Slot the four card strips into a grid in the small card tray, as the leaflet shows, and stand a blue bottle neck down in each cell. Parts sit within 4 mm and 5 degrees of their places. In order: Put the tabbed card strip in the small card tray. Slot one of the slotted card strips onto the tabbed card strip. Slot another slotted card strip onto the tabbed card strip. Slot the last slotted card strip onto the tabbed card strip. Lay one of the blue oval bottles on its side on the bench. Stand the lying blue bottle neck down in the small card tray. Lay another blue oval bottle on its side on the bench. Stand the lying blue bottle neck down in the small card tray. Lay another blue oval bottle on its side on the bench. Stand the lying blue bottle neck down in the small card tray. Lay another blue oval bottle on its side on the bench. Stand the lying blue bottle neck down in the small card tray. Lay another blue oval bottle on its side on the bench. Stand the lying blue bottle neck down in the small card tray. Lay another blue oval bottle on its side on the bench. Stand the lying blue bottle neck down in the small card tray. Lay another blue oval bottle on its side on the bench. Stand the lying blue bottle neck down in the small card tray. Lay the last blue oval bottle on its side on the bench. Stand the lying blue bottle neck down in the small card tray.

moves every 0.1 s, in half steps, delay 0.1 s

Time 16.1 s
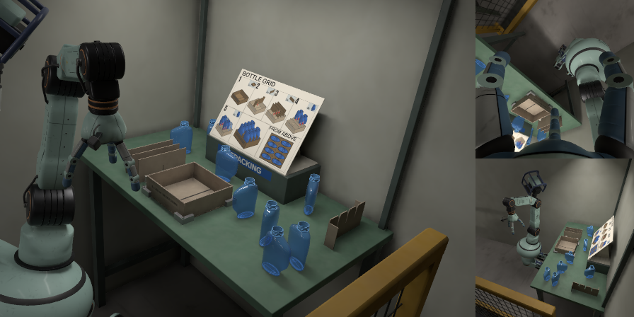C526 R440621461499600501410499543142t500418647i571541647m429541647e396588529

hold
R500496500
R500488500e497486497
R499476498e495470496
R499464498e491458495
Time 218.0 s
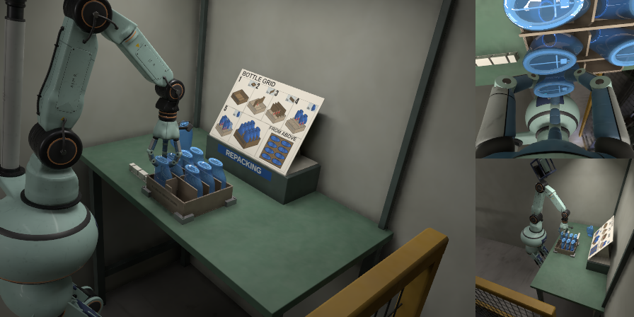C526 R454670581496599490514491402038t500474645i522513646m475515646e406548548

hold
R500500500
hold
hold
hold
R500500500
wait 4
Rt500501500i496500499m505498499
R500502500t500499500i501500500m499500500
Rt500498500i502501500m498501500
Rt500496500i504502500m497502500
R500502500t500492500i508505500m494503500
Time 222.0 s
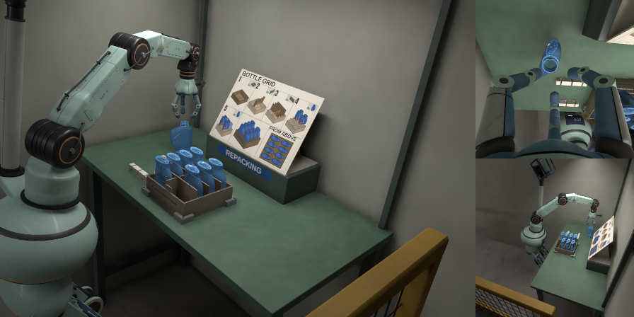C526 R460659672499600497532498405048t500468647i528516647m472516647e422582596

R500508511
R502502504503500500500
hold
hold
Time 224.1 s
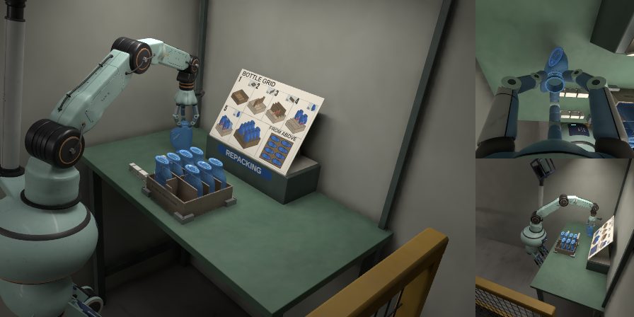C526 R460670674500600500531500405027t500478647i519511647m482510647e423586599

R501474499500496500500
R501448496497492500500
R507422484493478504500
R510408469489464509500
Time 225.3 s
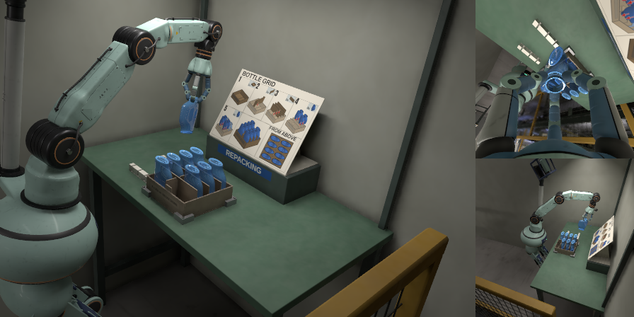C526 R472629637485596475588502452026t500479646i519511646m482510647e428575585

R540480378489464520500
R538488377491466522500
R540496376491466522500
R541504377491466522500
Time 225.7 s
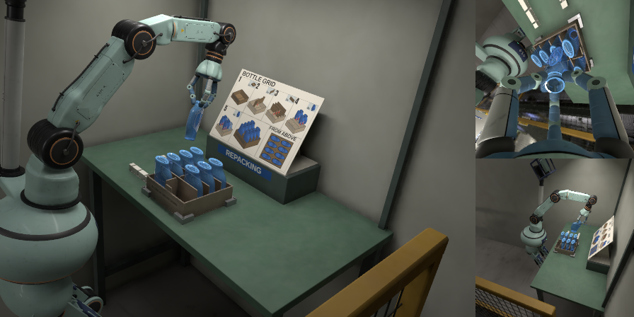C526 R480625610478591465596514476026t500479646i519511646m482510647e430568574

R541512377491468524500
R540518381492470526500
R538528380492470526500
R538536380492470526500
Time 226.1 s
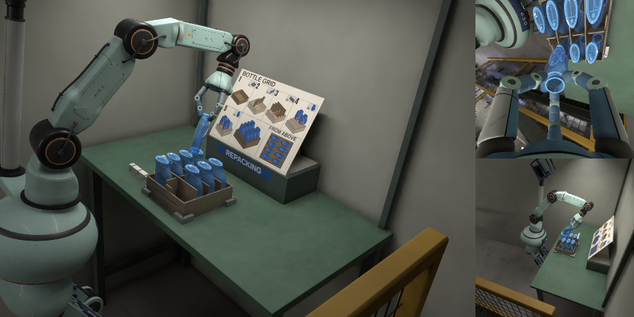C526 R489628584471584455595531497026t500479646i519511646m482510647e434565565

R538542383494468527500
R538550385495468528500
R536560388494470530500
R534568393493470534500
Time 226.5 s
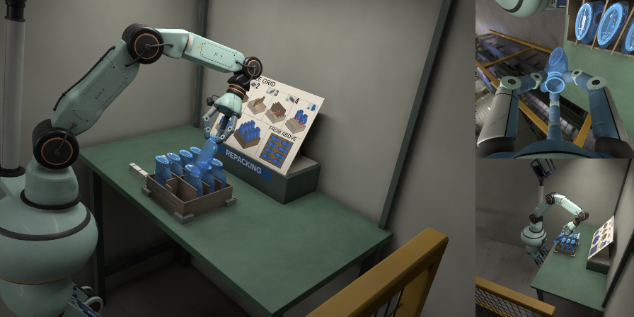C526 R496637559465576445585550516026t500479646i519511646m482510647e440567559

R532578398493470537500
R531586406494470538500
R528594414496470543500
R524606421496468548500
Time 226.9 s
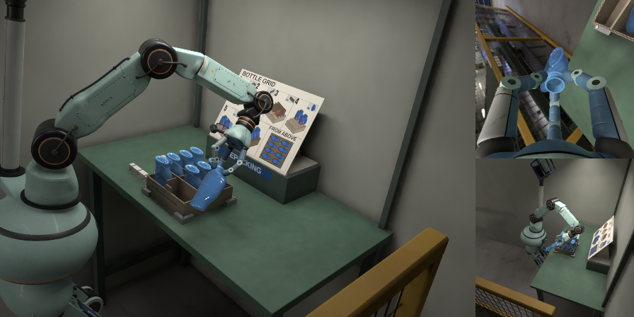C526 R503653537458563435562572530026t500479646i519511646m482510647e451576556

R519614436495470550500
R512618449495474547500i490492495m511494495
R504614466497482535500
R499602483498488526500
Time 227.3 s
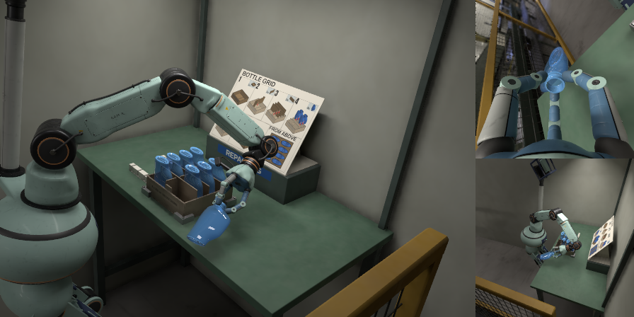C526 R506677524452545425526589536026t500479646i519511646m482510647e465595555

R501578501499492513500
R506560514
R505548515
R505540510
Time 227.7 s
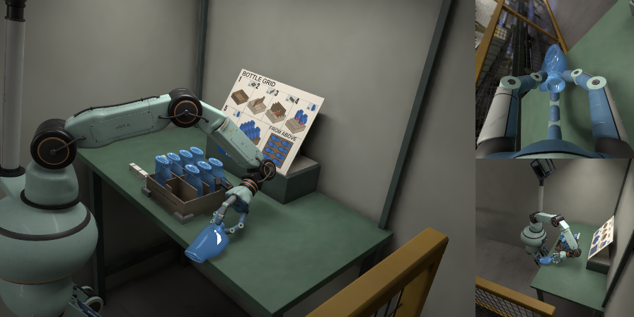C526 R507692525452540422517591537026t500479646i519511647m483510647e471611557

R503524506
hold
hold
hold
Rt500505498i491494495m508495496
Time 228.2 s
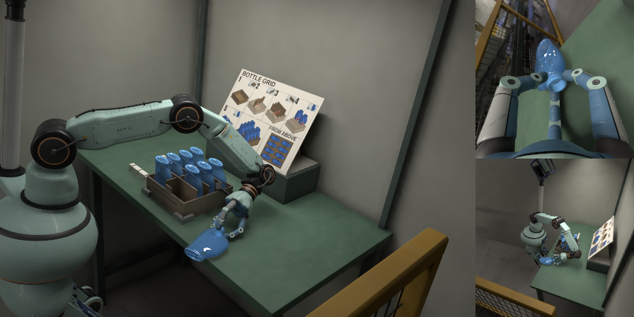C526 R507696526452540422517592536027t500479646i520511647m483511647e472616558

R500500500t500502500i497498499m503498499
R500498500t500499500i501501500m499501500
Rt500497500i503501500m497502500
Rt500495500i504502500m496502500
hold
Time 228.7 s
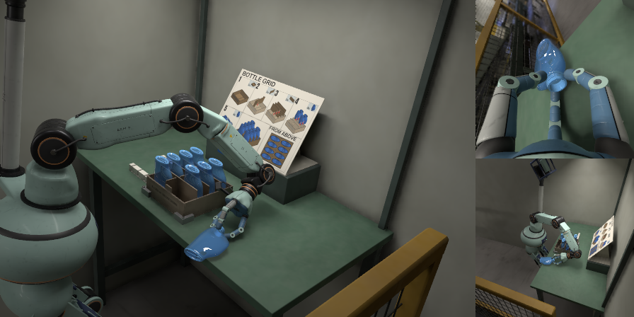C526 R507696526452541422517591537032t500477646i523513648m481512647e472615558

Rt500499500i502501499m496502499
Rt500500501
Ri500500499
R500496500t500499500i499500500m499500500
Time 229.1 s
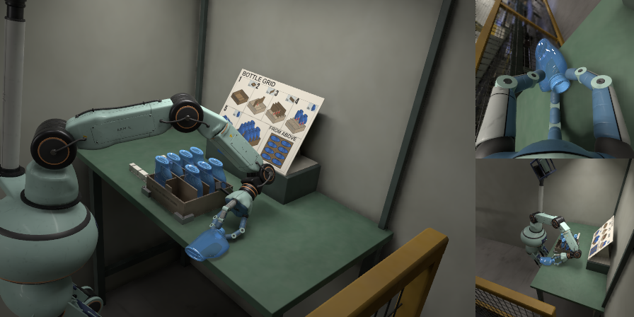C526 R507696526452541422518591537038t500474646i525514647m477514646e472615558

R502476504501502499500t500499500
R499456507503504491500t500493500i504503500m495502501
R483450501509512473500t500488500i509506500m490505500
R466452490515520454500m491505500
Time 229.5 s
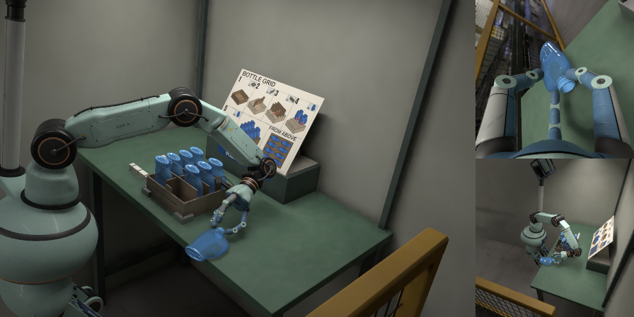C526 R507690527453545424523590538044t500470647i526515647m474515647e471610558

R455460480521528443500
R454468479523532440500i502501500
R454474476526538442500
R457480473529540445500
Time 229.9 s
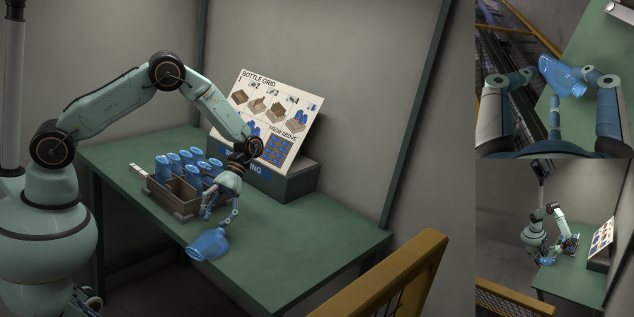C526 R498683523464573442564565540061t500462646i533519647m467519646e458583551

R455484469532542451500
R456488468534544455500
R462490465537546458500
R463494463540546460500
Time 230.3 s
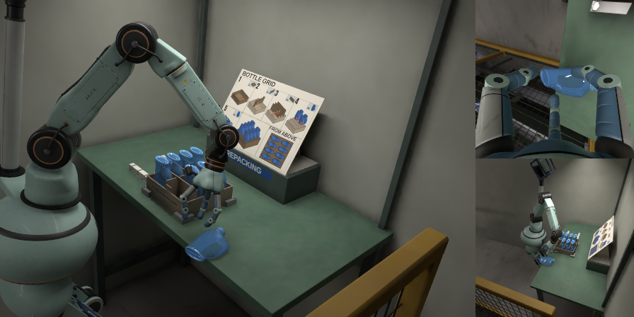C526 R488681518480594471593527525061t500462646i533519647m467519646e441563540

R466498460543546466500
R469500460544546470500
R475504460546546474500
R480508460549544477500
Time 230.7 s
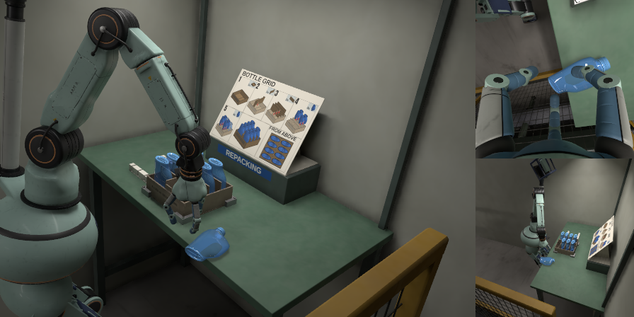C526 R482681511501600506600499494061t500462646i533519647m467519646e428554530

R484510461553542481500
R487512464555538483500
R492514465558536485500
R496516466560534488500
